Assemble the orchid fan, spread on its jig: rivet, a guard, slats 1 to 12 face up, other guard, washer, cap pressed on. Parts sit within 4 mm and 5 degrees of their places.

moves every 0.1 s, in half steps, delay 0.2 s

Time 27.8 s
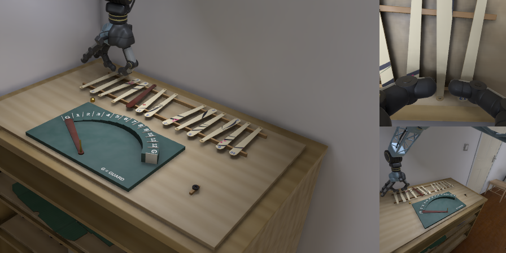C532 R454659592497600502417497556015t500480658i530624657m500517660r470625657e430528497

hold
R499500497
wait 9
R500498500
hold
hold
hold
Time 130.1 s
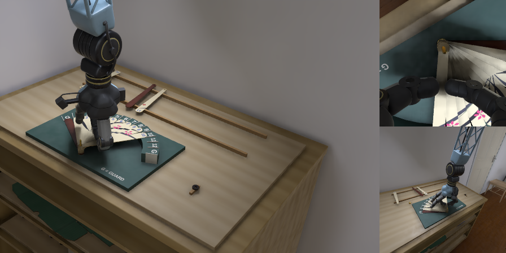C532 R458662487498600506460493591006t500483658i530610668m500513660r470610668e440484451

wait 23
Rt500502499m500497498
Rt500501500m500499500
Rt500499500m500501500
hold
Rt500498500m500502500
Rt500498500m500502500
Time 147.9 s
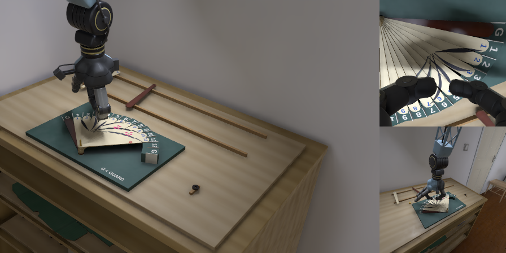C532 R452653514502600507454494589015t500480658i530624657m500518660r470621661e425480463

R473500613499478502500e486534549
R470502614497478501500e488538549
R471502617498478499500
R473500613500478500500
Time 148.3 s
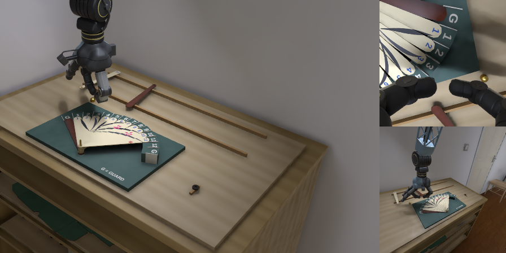C532 R446653534500600506443495582015t500480658i530624657m500518660r470624658e421487474

R471502613499478502500
R471506613499478502500
R472514615500478500500
R475520605500480500500
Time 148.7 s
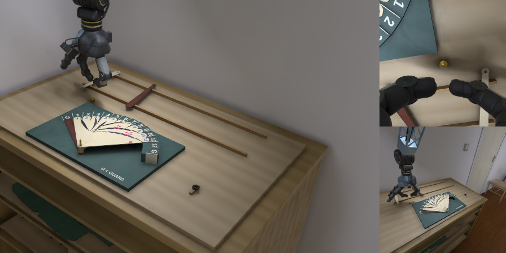C532 R440653560498600504430496571015t500480658i530624657m500518660r470624657e419496484

R478522589500482500500
R484520563500486500500
R489514537500490500500
R497508516
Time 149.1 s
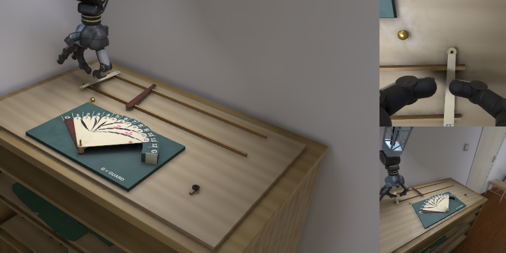C532 R435657580497600502421497561015t500480658i530624657m500518660r470624657e418509494

R500504504
hold
hold
hold
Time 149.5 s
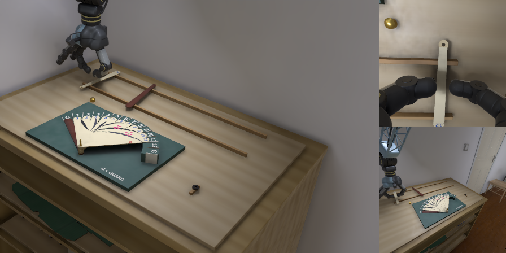C532 R434658583497600501419497559015t500480658i530624657m500518660r470624657e417514497

R502516501
R503532504
R503540504
R503530504
R500520500
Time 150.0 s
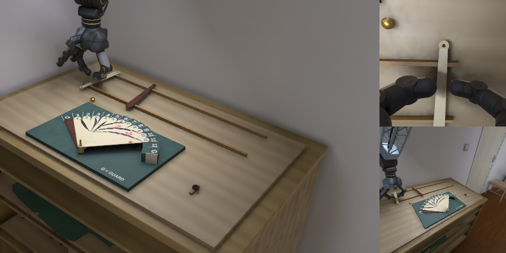C532 R434660583497600502419497559015t500480658i530624657m500518660r470624657e418516498

R500512500t500501500m500499500
R500506500t500505500m500495500
R500504500
R500502500503500504500m500495500
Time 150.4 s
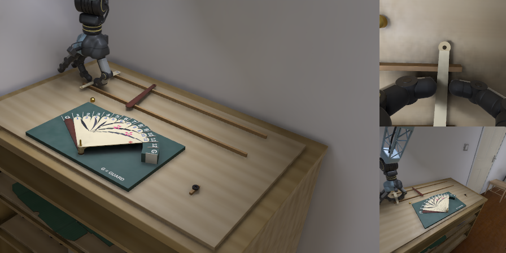C532 R434666584497600502419497559015t500480658i530624657m500518660r470624657e418520500

R500500500506500507500t500499500m500500501
R501494498506500507500t500501499i500499502m500497498r500499501
R502486496i500496504m500495497r500494505
R499474497501502503500t500503498i500494505r500493506
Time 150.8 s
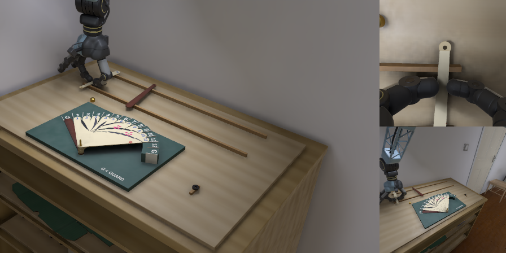C532 R434667584496600503419495559008t500483658i530624657m500515660r470624657e420520499

R502464490501506503500i500492506r500492506
R508456473500512500500t500503499i500493505r500492506
R514452451500516500500i500493505
R519452427500522500500r500495503
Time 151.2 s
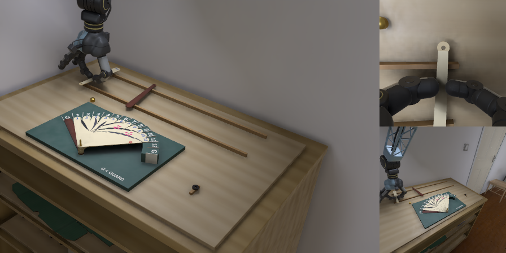C532 R434662584493600505420491560007t500483657i530618662m500513659r470618663e422516496

R524458407499524502500
R525466395498524499500
R526476393498524499500
R524488392497524501500
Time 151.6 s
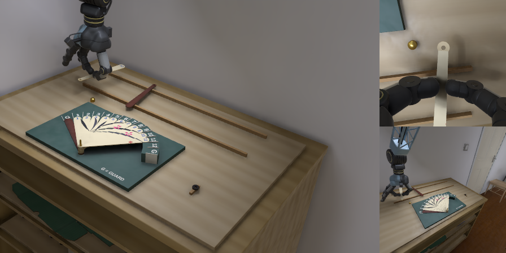C532 R438653570494600506429491570006t500484658i530612667m500513659r470611667e422503487

R527496391497524501500e503454455
R526500393497524501500
R526498393498522499500
R526500393498522499500
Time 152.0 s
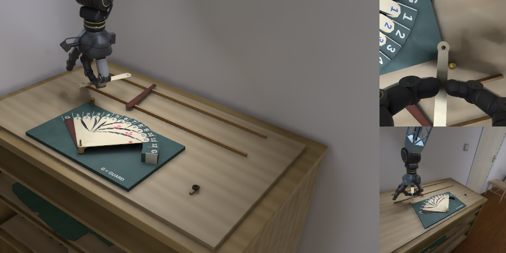C532 R443650548495600507442492581006t500484658i530612667m500513659r470610667e423491477

R527498391498524499500
R524498392498524499500
R523500394497524501500
R526500393499524502500
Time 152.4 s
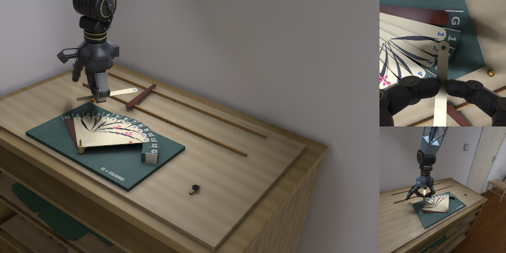C532 R449650527497600507456492590006t500484658i530612667m500513659r470610667e425483467

R526500393499524502500
R526500393498524499500
R524504397498524499500
R522512411498522499500
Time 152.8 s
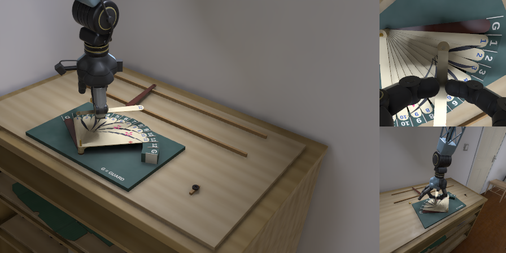C532 R454650505498600508472492596006t500484658i530612667m500513659r470610667e428478457

R517518426497518501500
R511520454497512501500
R505516476498508499500
R502510492
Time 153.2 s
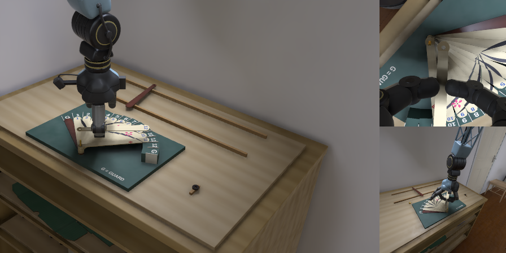C532 R458652487499600507487493599006t500484658i530612667m500513659r470610667e432476449

hold
R500500500
hold
hold
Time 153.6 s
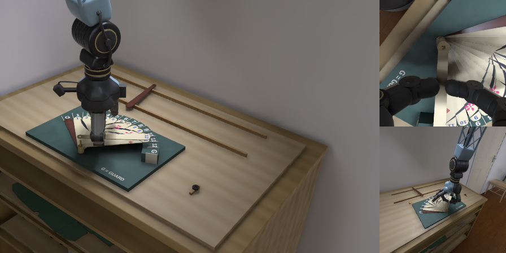C532 R459655484500600507490493599006t500484658i530612667m500513659r470610667e434478449

R500502500
R500506500
R500510500
R500512500
R500514500
